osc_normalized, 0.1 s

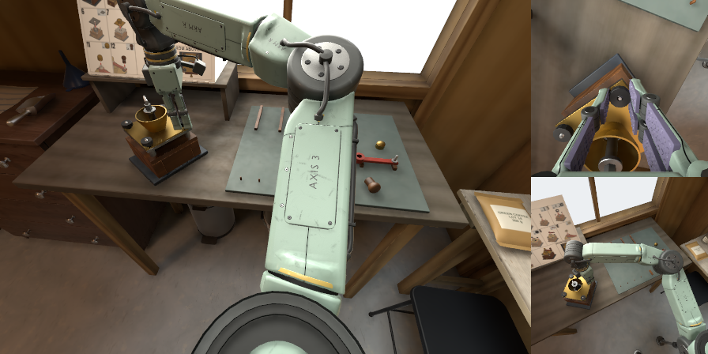R 717 292 135, 0 0 -100, -95 -31 0, 24. Base. Camera 234 10 486, 66 9 -75, 13 -99 0

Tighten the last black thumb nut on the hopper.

[0.002, 0.000, 0.000, 0.000, 0.000, -0.166, 0.42, 0.000, 0.000, 0.000]
